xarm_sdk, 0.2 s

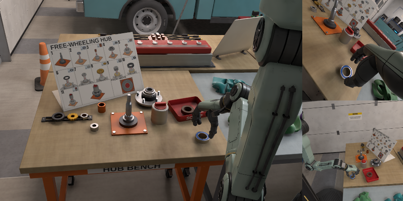R 362 -239 58, 0 0 -100, 97 -25 0, 70, tips 19 12 149, 31 100 150, 8 101 150, -14 49 80. Camera -103 557 774, 58 -59 -56, -68 -73 7
arm.set_servo_cartesian([361.6, -238.8, 58.4, 180.0, 0.0, 75.7])
arm.set_gripper_position(513)
arm.move_thumb(19.3, 11.7, 149.1)
arm.move_index(30.9, 100.1, 150.1)
arm.move_middle(8.3, 100.7, 150.1)
arm.move_ring(-13.8, 48.8, 79.6)

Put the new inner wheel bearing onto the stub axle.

arm.set_servo_cartesian([359.4, -236.6, 46.3, 180.0, 0.0, 75.7])
arm.move_thumb(19.5, 12.1, 149.0)
arm.move_index(30.8, 99.8, 149.3)
arm.move_middle(8.3, 100.1, 150.2)
arm.move_ring(-13.8, 48.8, 79.7)
